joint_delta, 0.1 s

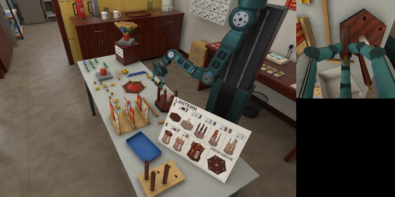R joints 79 7 103 23 -77 146, 193 -376 187, 0 1 -100, -73 69 0, 13, tips 0 -15 151, 13 7 152, -13 7 152. Torso joints 842. Base. Camera 963 339 896, -53 -57 -62, -74 67 2

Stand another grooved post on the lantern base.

R500497493501510496501t500524486i472483479m529483478 B500500500
